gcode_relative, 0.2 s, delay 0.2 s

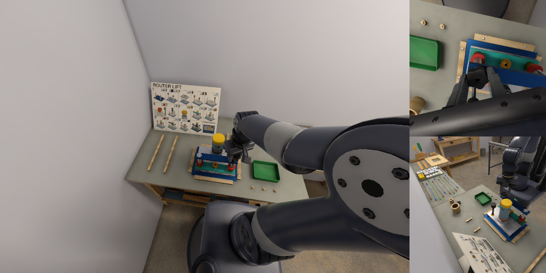R 330 79 173, 1 0 -100, -47 88 0, 35. Base. Head 9 52. Camera 14 165 707, 61 9 -79, 15 -99 0

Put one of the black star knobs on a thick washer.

G91 G1 X0.0 Y0.0 Z0.0 A0.0 B0.0 C0.0 S48.3
